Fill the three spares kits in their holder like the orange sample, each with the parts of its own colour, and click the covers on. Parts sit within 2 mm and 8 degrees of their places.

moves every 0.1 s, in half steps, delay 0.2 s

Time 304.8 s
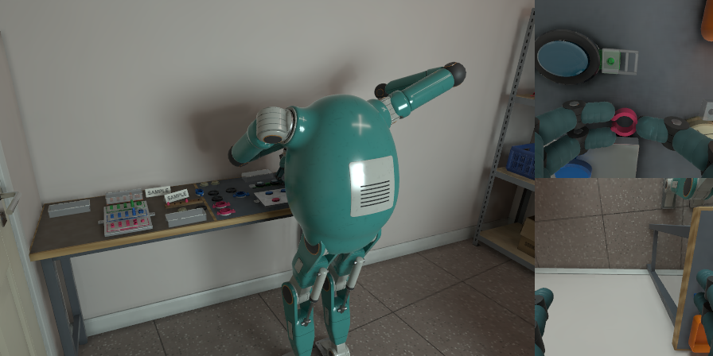C523 R635632672501600500409501458126t500425646i512574647m488574647e686549624 L531685661500600500593501536016t500518629i512485631m488486630e476630613

hold
hold
hold
hold
hold
L497484497500496500500
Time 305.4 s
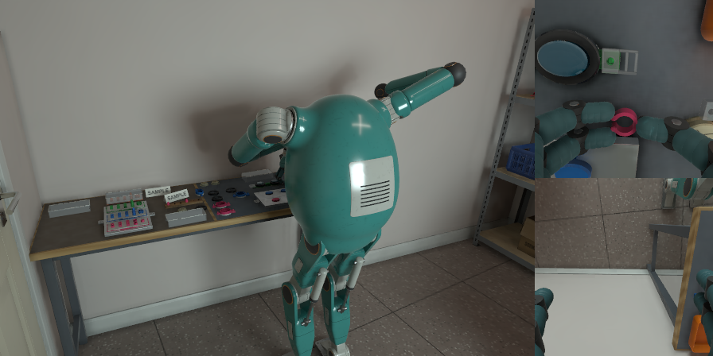C523 R635632672501600500409501458126t500425646i512574647m488574647e686549624 L531685661500600500593501536016t500518629i512485631m488486630e476630613

L488470491500494500500
L467462480502490499500e458482489
L445460464500486500500e431470480
L426468452500480500500t500497499e414460467
L415480445499478498500m500502500e413470446
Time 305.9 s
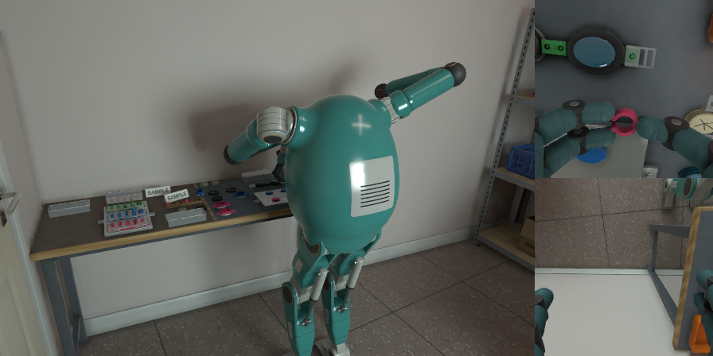C523 R635633672501600500409500458126t500425646i512574647m488574647e686549624 L526678658500600501591500542016t500518629i512485631m488486630e471628612

L409490441499476498500
L406496440498474501500
L406500440498472501500
L407500442500470500500
L409500441500470500500t500498499m500501499
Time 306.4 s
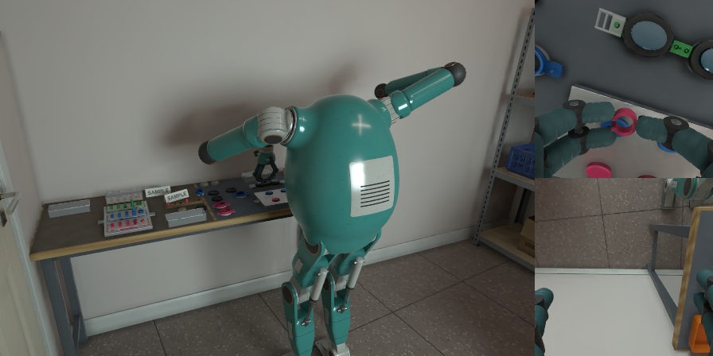C523 R635633671501600500409500458126t500425646i512574647m488574647e686549624 L502674643500600500579500561015t500518629i512484631m488487631e449622596

L409500441500470500500
L409502441499468498500
L409502441497468499500
L410500443498468501500e474464403
L407500442500466500500e482460400
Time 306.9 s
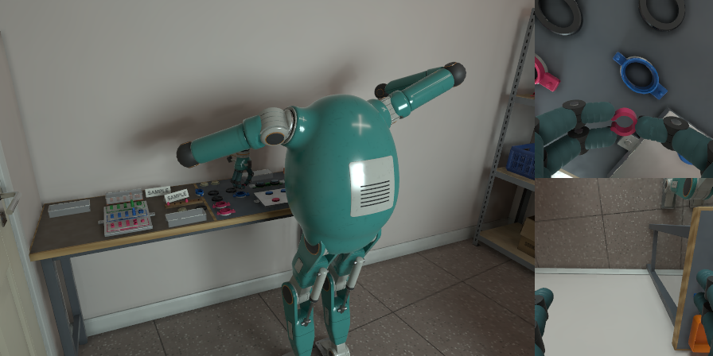C523 R635632672501600500409500458126t500425646i512574647m488574647e686549624 L477674626501600500557499582015t500518629i512484631m488487630e434615569

L406502440500466500500
L407500442500466500500
L410500443500468500500
L409500441500468500500
L409500441500468500500
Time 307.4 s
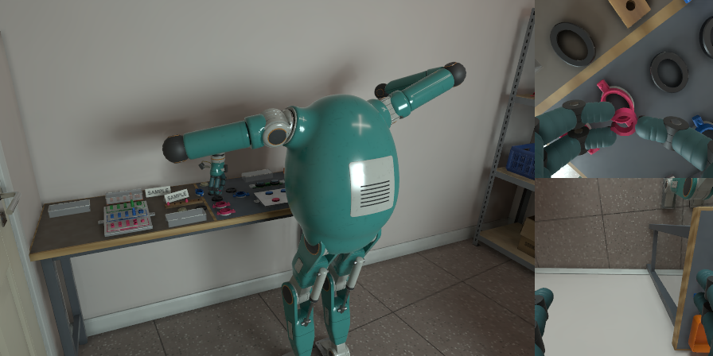C523 R635632671501600500409500458126t500425646i512574647m488574647e686549624 L454674611500600500532500595015t500518629i512484631m488487630e429601543

L406500440500468500500
L409500441500468500500
L409502441500470500500
L409502441500470500500
L409500441500472500500
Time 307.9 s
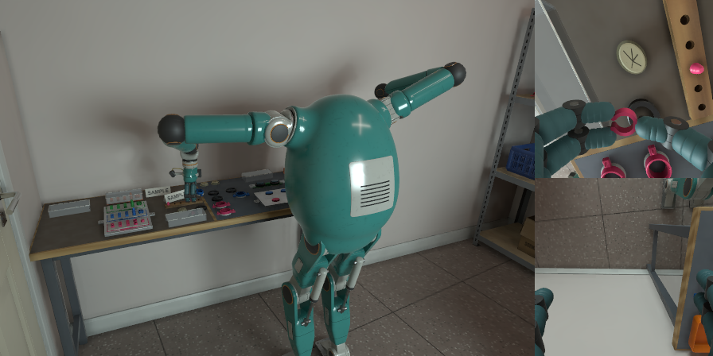C523 R635632671501600500409501458126t500425646i512574647m488574647e686549624 L426674593500600500498500600015t500518629i512484631m488487630e430581529

L409500441500474500500
L409502441500474500500
L411506440500476500500
L412510442500478500500
L425516450500482500500
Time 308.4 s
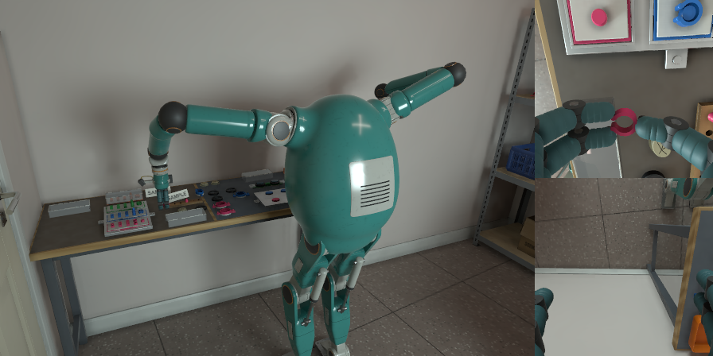C523 R635633672501600500409501458126t500425646i512574647m488574647e686549624 L401674577500600501472499596015t500518629i512484631m488487630e432571526

L444520463500486500500
L467524480498492501500
L487524492
L497516499
L500506500501500502500
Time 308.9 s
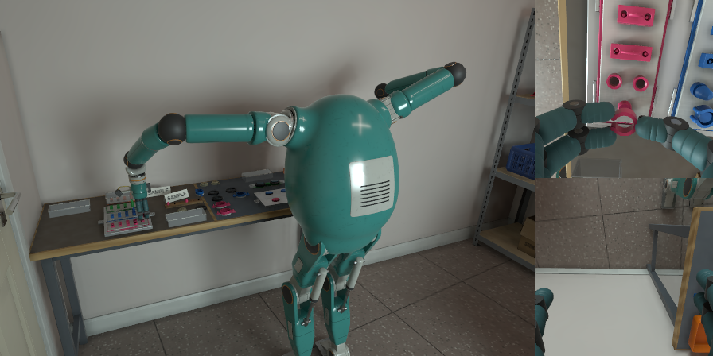C523 R635632671501600500409501458126t500425646i512574647m488574647e686549624 L385679567501600500460500592015t500518629i512484631m488487630e432580525

L500500500
hold
hold
hold
L500500500500502500500
L498504501500506500500
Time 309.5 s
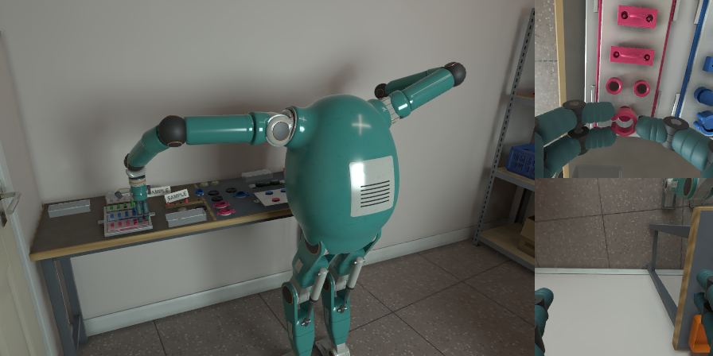C523 R635632672501600500409501458126t500425646i512574647m488574647e686549624 L385680566500600500460499592015t500518629i512484631m488487630e432581525

L498506501500506500500
L500506500
L499506498
L500506500
L500504500
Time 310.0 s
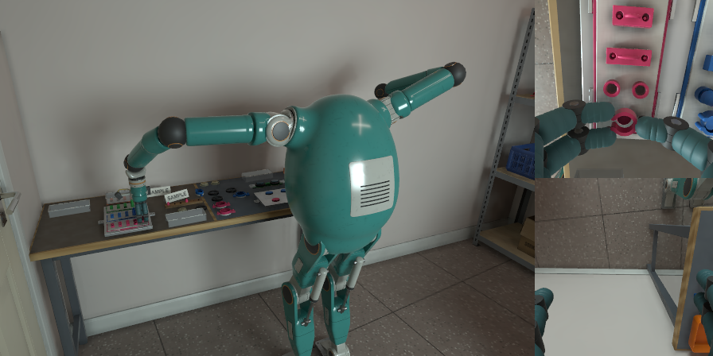C523 R635632672501600500409501458126t500425646i512574647m488574647e686549624 L385681567500600500463499593015t500518629i512484631m488487630e432582525

L500504500
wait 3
Lt500499500i500502500m500501500
Lt500499500i500501500m500501500
Lt500502500i500498500m500498500
Lt500503500i500497500m500497500
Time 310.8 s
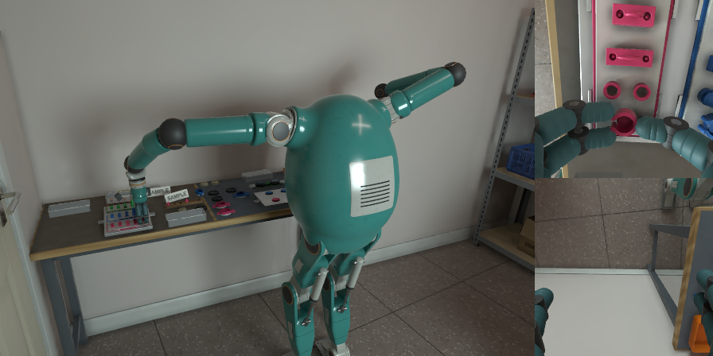C523 R635632672501600500409501458126t500425646i512574647m488574647e686549624 L385682567500600500463499593016t500518629i512484631m488486630e431583525

hold
Lm500498500
Li500499500m500498500
Lt500499500i500499499m500497500
Lm500498500
L500498500
L500494500
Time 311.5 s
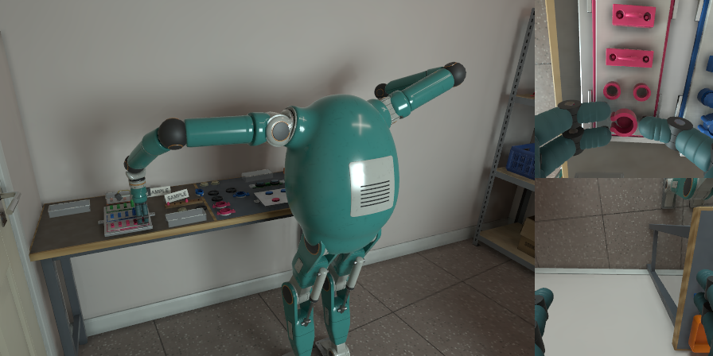C523 R635632672501600500409501458126t500425646i512574647m488574647e686549624 L385682567500600500463499593022t500521629i512481631m488482631e431584525

L500488500
L502486499500502500500t500495500i500505500m500505500
L502486499
L502490499499502498500i500505500m500505500
Lt500497500i500505500m500505500
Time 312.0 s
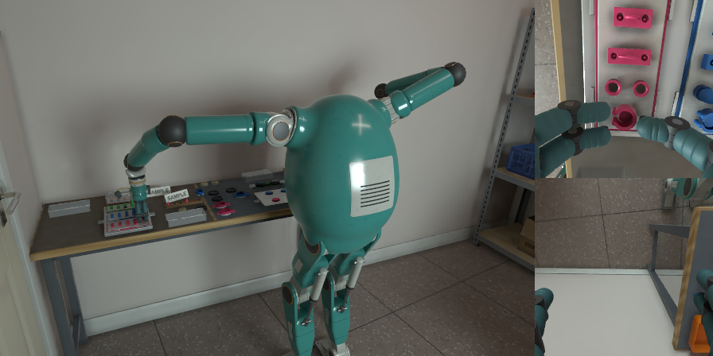C523 R635632672501600500409501458126t500425646i512574647m488574647e686549624 L385680566500600500464500593018t500518629i512483631m488483631e432581525

L500502500t500497500i500505500m500505500
Lt500497500i500505500m500505500
L500504500t500497500i500505500m500505500
L500508500t500496500i500505500m500505500
L500514500t500496500i500505500m500505500
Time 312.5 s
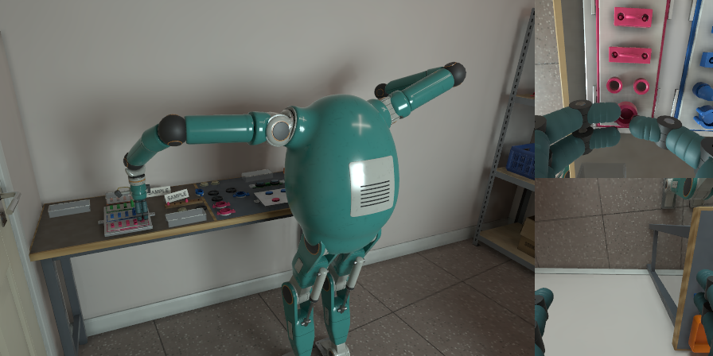C523 R635632672501600500409501458126t500425646i512574647m488574647e686549624 L385679566501600500464500593006t500513630i512490631m488490631e432581525

L500514500t500496500i500504500
L501520497t500497500
L501524497t500497501
L501524497t500499500i500502500m500501500
L501526497t500497498i500503499m500503499
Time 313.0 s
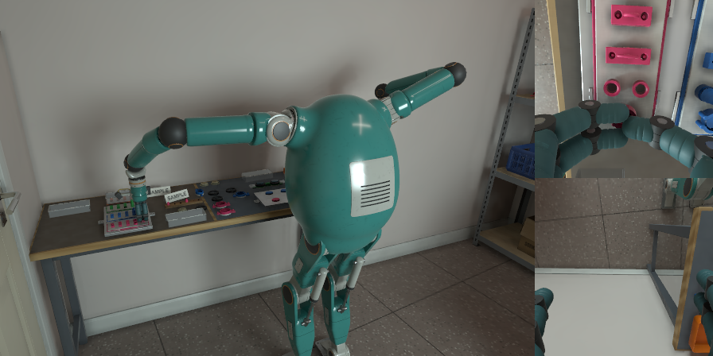C523 R635633672501600500409500458126t500425646i512574647m488574647e686549624 L385682567500600500464500593000t500507628i512496630m488497630e431583525

L501528497t500495497i500505498m500505498
hold
hold
hold
hold
hold
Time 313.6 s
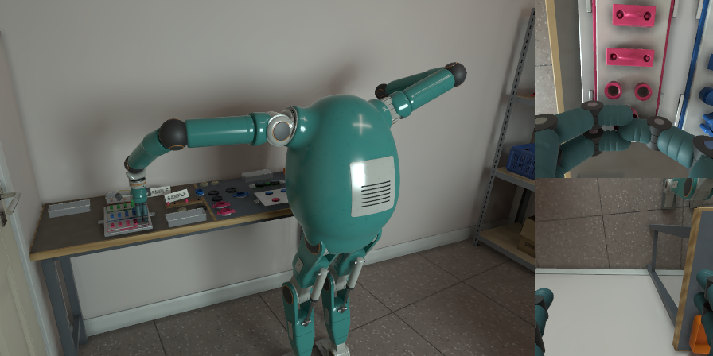C523 R635633671501600500409500458126t500425646i512574647m488574647e686549624 L385682566500600500465500593000t500505626i512498627m488499627e431584525

hold
L500510500
L500496500
L500484500500500500500
L503474501i500504499
L506470504t500495497
L511470513500496500500
L524474532499490498500t500499499i500499500m500499500
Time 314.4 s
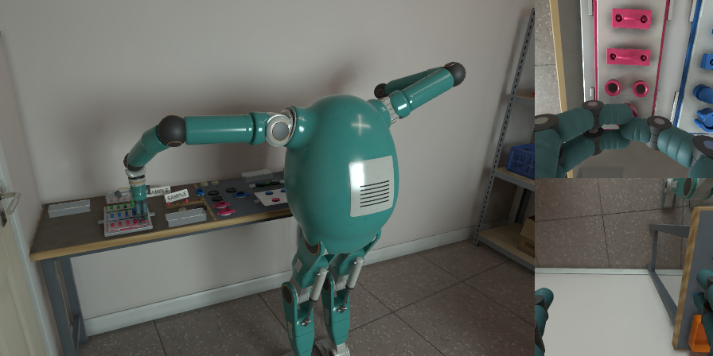C523 R635632672501600500409501458126t500425646i512574647m488574647e686549624 L385679566500600500465500594000t500505628i512498629m488498629e432580525

L538480554499486498500t500507501i500491501m500491501
L550484569500480500500t500512502i500486501m500486501
L557490577500476500500t500511502i500487501m500487501
L559494581500472500500t500507501m500492501
L559498583500470500500
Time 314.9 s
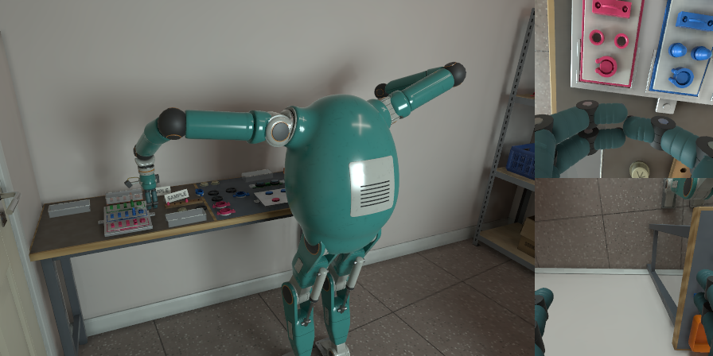C523 R635632672501600500409501458126t500425646i512574647m488574647e686549624 L393673578500600500455500589002t500511629i512492630m488492629e431576526

L559502583499472498500
L561506582499472498500
L560512580500472500500
L555518578500476500500
L546528564500482500500
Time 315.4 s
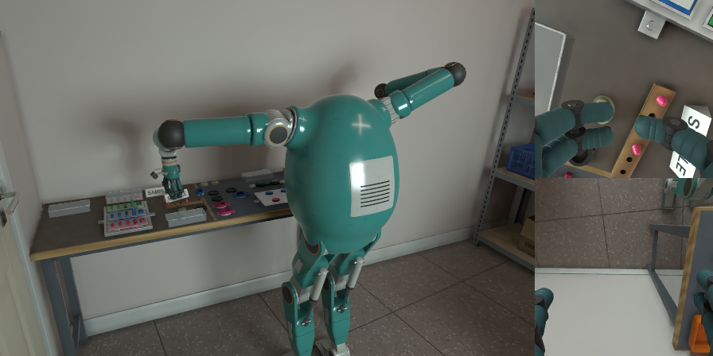C523 R635632672501600500409501458126t500425646i512574647m488574647e686549624 L410673600500600500433501574016t500517630i512484630m488484630e429588534

L531534544500486500500
L516534522500492500500
L506528506
L500516500502498499500
hold
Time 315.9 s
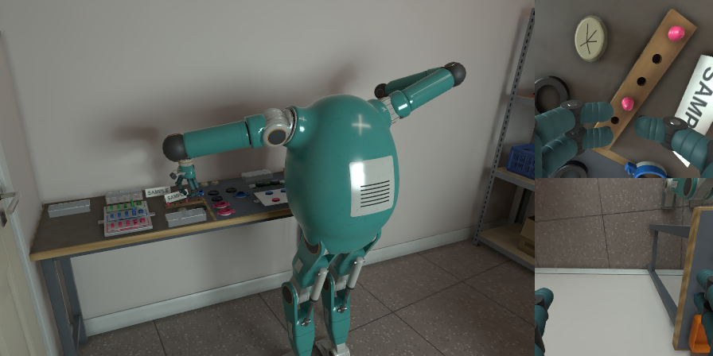C523 R635632672501600500409501458126t500425646i512574647m488574647e686549624 L420680615500600499422500563017t500517630i512484630m488484630e429601545

hold
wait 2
L499502503
L497504503
L499508503
L499510503
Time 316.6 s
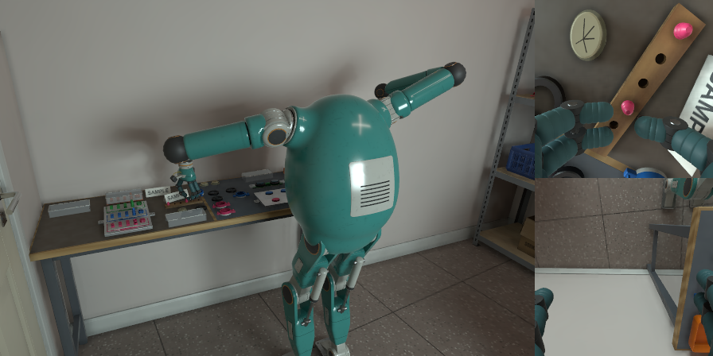C523 R635632672501600500409501458126t500425646i512574647m488574647e686549624 L420682615500600500422500562017t500517630i512484630m488484630e429602545

L498512501
L500512500
L500512500
L500510500
L500508500
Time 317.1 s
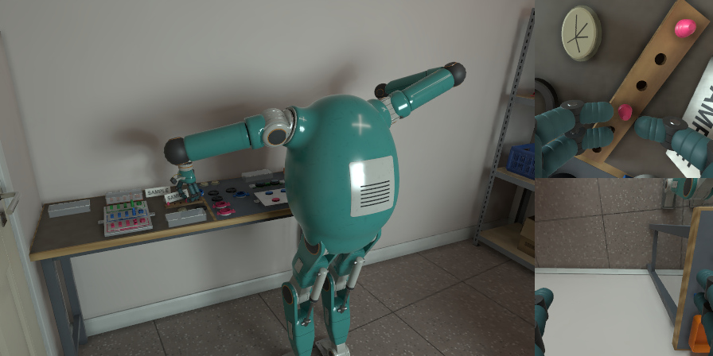C523 R635632672501600500409501458126t500425646i512574647m488574647e686549624 L420685616500600500422500562017t500517630i512484630m488484630e429604545

L502508499
L500500500
hold
L500500500
hold
hold
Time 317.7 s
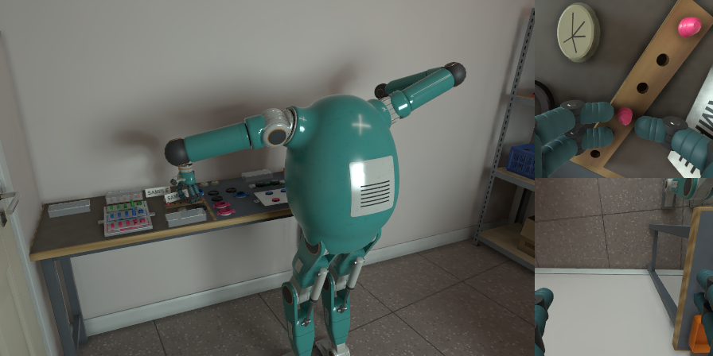C523 R635633672501600500409501458126t500425646i512574647m488574647e686549624 L420686616500600500422500562016t500517629i512484630m488484630e429605546

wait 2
Lt500494500i500504500m500504500
L500498500m500505500
Lt500494500i500504500
Lt500496500i500505500m500505500
Lt500497500m500505500
Lt500502500i500499500m500505500
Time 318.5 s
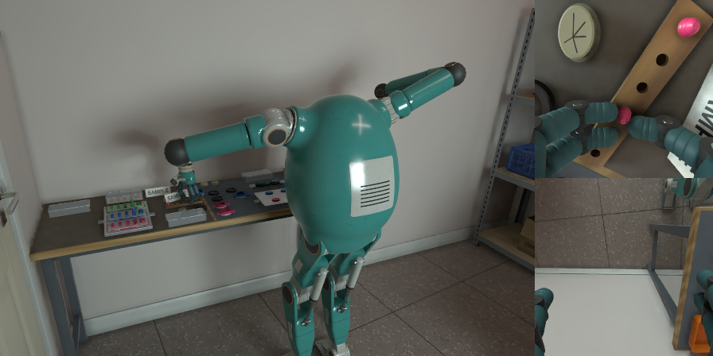C523 R635632672501600500409501458126t500425646i512574647m488574647e686549624 L420686616500600500422500562007t500512630i512487630m488488630e429605546

Li500499500m500505500
Lt500499499i500501500m500500499
Li500503500
L500496500i500503499
L502488499
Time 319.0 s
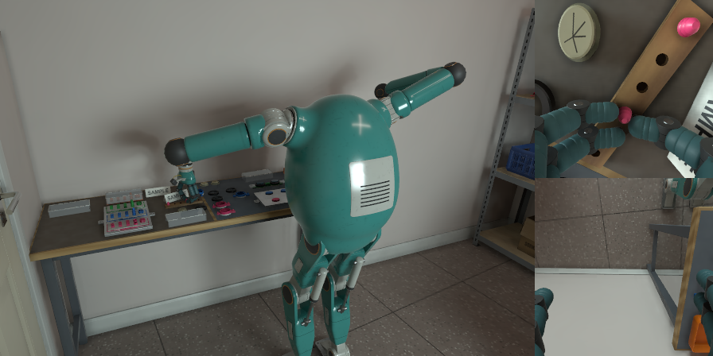C523 R635632672501600500409501458126t500425646i512574647m488574647e686549624 L420686616500600500422500562004t500512630i512488631m488494630e429605546

L500480500
L500478500
L500480500
L500484500
hold
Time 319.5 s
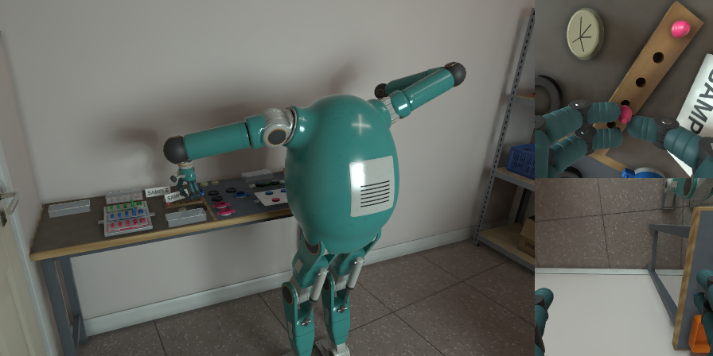C523 R635632672501600500409501458126t500425646i512574647m488574647e686549624 L420682616500600500422500562004t500511630i512489631m488492630e429603545

hold
hold
L496488495
L489474487500498500500
L472468468500494500500
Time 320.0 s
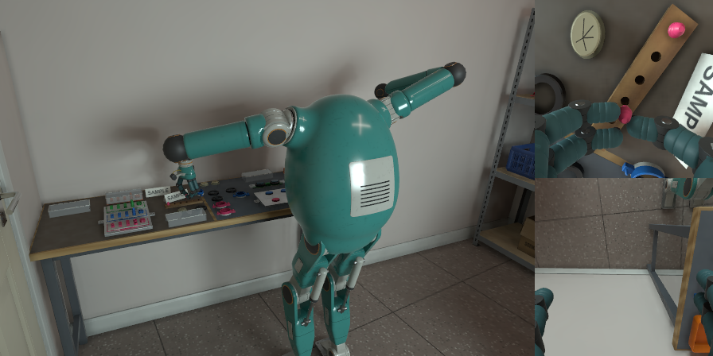C523 R635633672501600500409501458126t500425646i512574647m488574647e686549624 L420680616500600500422500562004t500511630i512489631m488492630e429602545

L457470450500490500500
L443478435500486500500
L434486428499484498500
L431494425499484498500
L430498423500482500500
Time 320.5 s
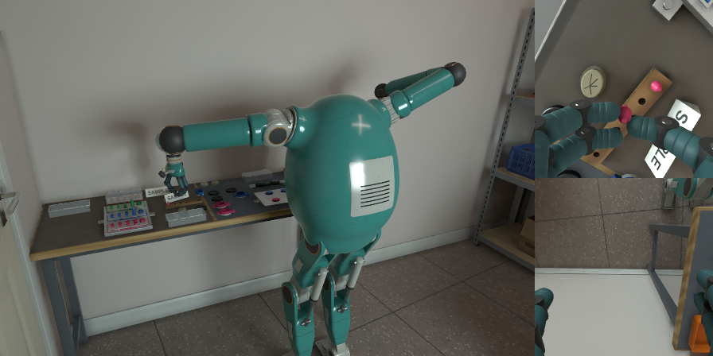C523 R635632672501600500409501458126t500425646i512574647m488574647e686549624 L411673605500600500417500556004t500511630i512489631m488492630e428592537

L432500422500482500500
L432502422500482500500
L433506424498484501500
L433510426498486501500
L444516437500488500500
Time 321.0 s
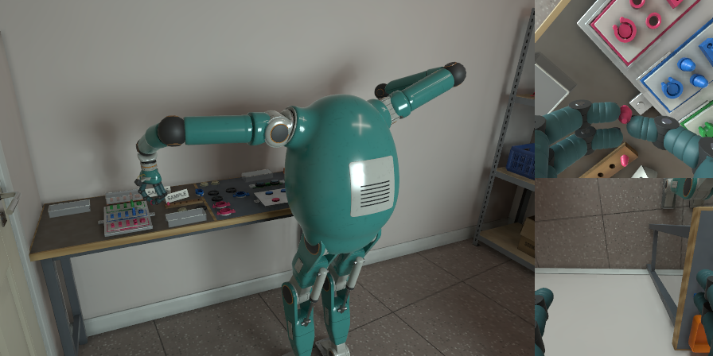C523 R635632672501600500409501458126t500425646i512574647m488574647e686549624 L390672582501600500408501540004t500511630i512489631m488492630e430582529

L457522452500490500500
L475524473
L490524491
L497514499
hold
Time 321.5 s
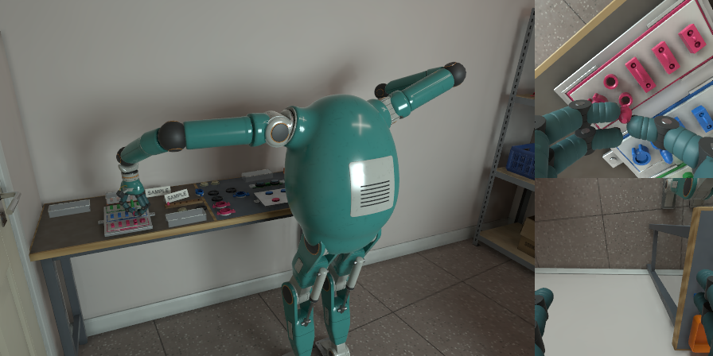C523 R635632671501600500409501458126t500425646i512574647m488574647e686549624 L378677569501600500405501533004t500511630i512489631m488492630e431586527

hold
hold
L500502500
L500504500
L500506500
L500508500
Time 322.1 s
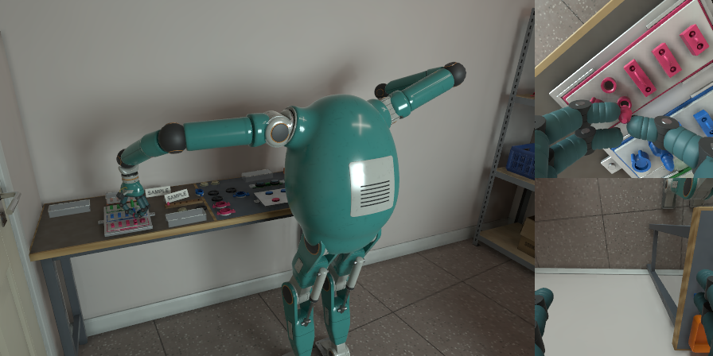C523 R635632672501600500409501458126t500425646i512574647m488574647e686549624 L378679569500600500405501533004t500511630i512489631m488492630e431588528

L500508500
L500508500
L500510500
L500510500
L500508500
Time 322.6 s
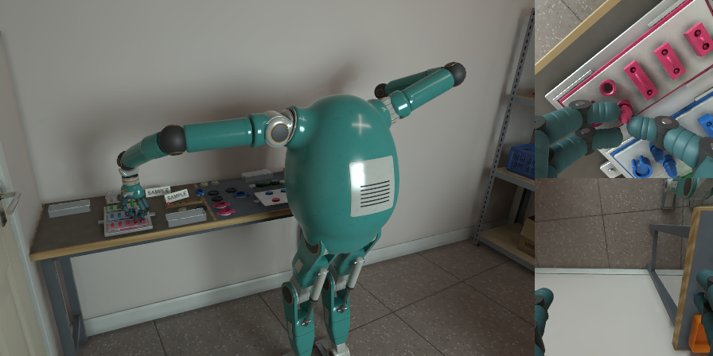C523 R635632672501600500409501458126t500425646i512574647m488574647e686549624 L378681569500600500406500533004t500511630i512489631m488492630e430589528

hold
hold
hold
hold
hold
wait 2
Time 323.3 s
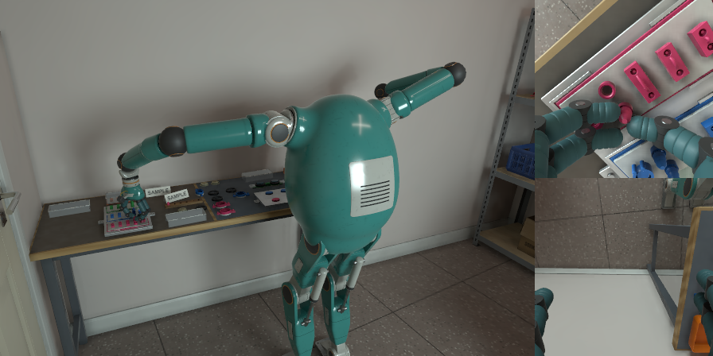C523 R635633672501600500409501458126t500425646i512574647m488574647e686549624 L378682569500600500406500533004t500511629i512489630m488492630e430591528

hold
Li500501500
Lt500501500i500499500
Lt500502500i500498500m500498500
Lt500503500i500497500m500496500
Lt500503500i500497500
Li500499500m500497500
Lm500497501
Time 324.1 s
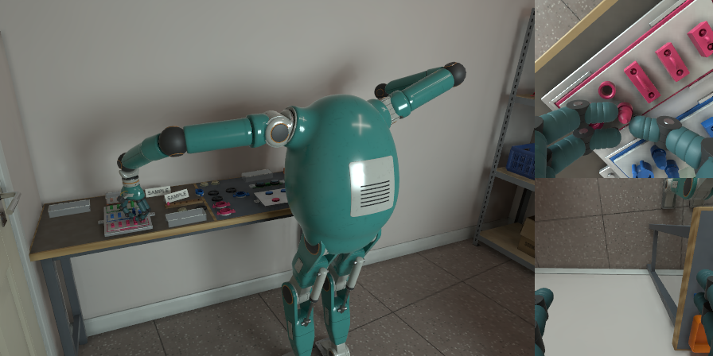C523 R635633672501600500409501458126t500425646i512574647m488574647e686549624 L378682569500600500406500533008t500513630i512487631m488490629e430591528

hold
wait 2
L500490500
L501474502500502500500m500499500
L511468519500518500500t500503500i500497500m500497500
L529472545500540500500
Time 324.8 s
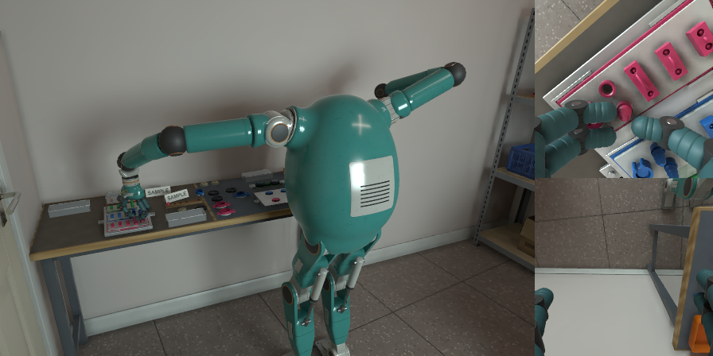C523 R635632672501600500409501458126t500425646i512574647m488574647e686549624 L378680569500600500406500533012t500515630i512486631m488487630e430590528

L540480564501560502500i500498500
L545488573501574502500
L548496574500582500500
L548498574500586500500
L546502575500584500500
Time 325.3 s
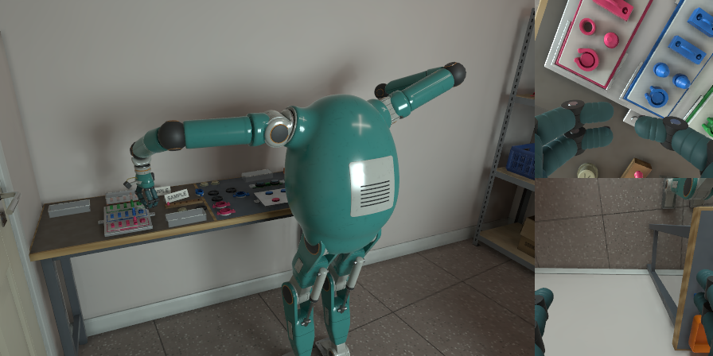C523 R635633672501600500409501458126t500425646i512574647m488574647e686549624 L387675584500600500433500575017t500518629i512484631m488484630e430586530

L546504577500584500500
L544510571501572502500
L537518561501556502500
L525524540500536500500
L510526518502518499500
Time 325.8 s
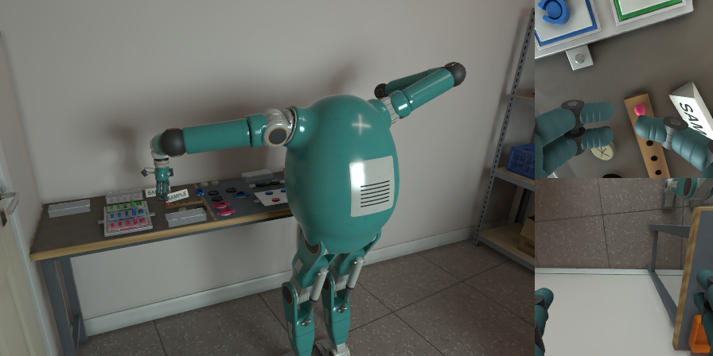C523 R635633672501600500409501458126t500425646i512574647m488574647e686549624 L400677604500600500502500600017t500518629i512484631m488484630e428594538

L503520503
L500510500500500500500
hold
hold
hold
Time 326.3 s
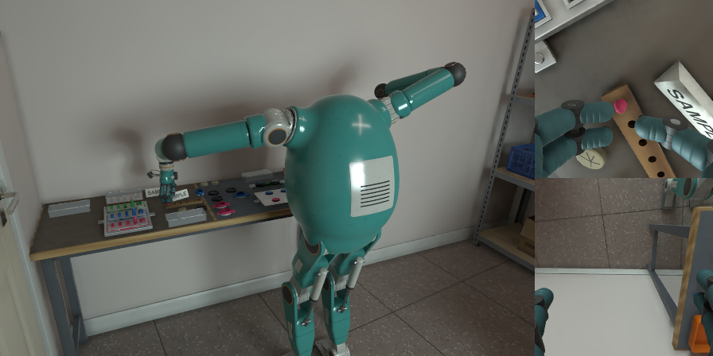C523 R635632671501600500409501458126t500425646i512574647m488574647e686549624 L402681608500600500514500599017t500518629i512484631m488484630e428600542

L499500498
L501502496
L501504496
L501504496500502500500
L501506496
L499508498
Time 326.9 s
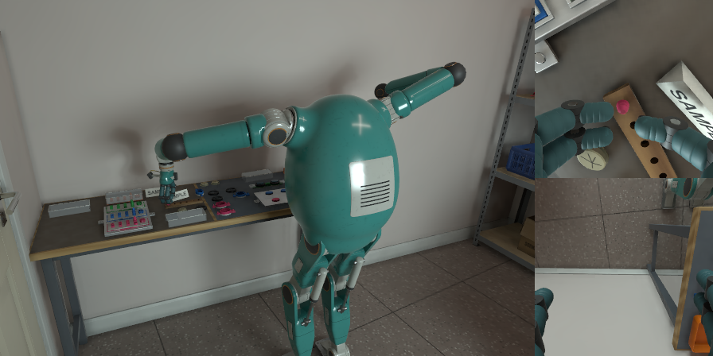C523 R635632672501600500409501458126t500425646i512574647m488574647e686549624 L402682607500600500514500599017t500518629i512484631m488484630e429599542

L500512500
L500512500
L500512500
L500512500
L500510500
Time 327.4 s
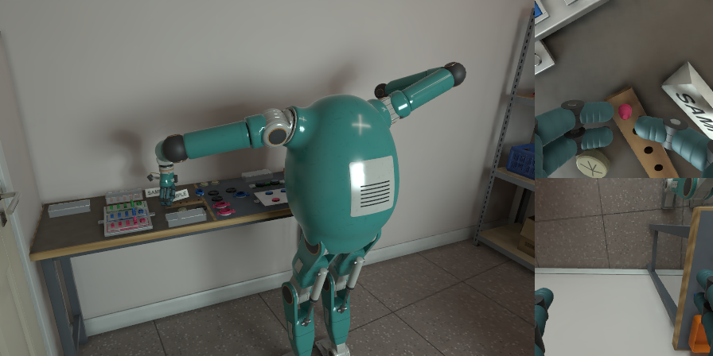C523 R635633672501600500409501458126t500425646i512574647m488574647e686549624 L402684606500600500515500599017t500518629i512484631m488484630e429601542

L500508500
L500508500
L500500500
hold
hold
hold
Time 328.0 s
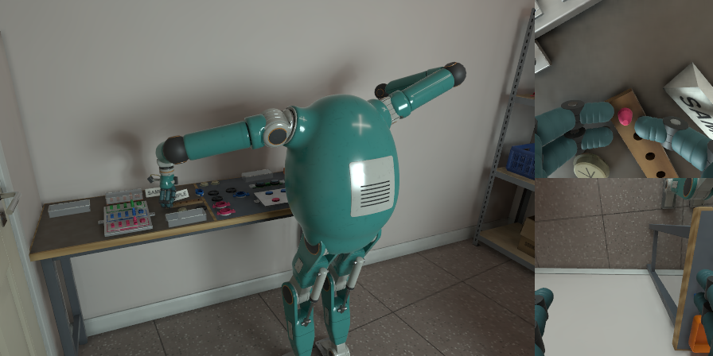C523 R635633671501600500409501458126t500425646i512574647m488574647e686549624 L402686606500600500515500599017t500518629i512484630m488484630e429602542

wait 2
L500500500
L500498500t500495500i500504500m500504500
Lt500494500i500505500m500505500
Li500505500
Lt500496500i500505500m500505500
Lt500497500i500505500m500505500
Lt500502500i500500499m500505500
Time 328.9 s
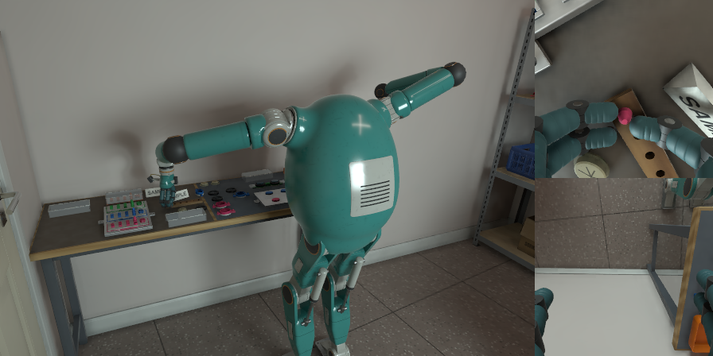C523 R635632672501600500409501458126t500425646i512574647m488574647e686549624 L402686606500600500515500599008t500513629i512488630m488488630e429602542

Li500499500m500505500
Lt500499499i500501499m500500499
Lt500497499i500503499m500499499
L500494500
L500488500
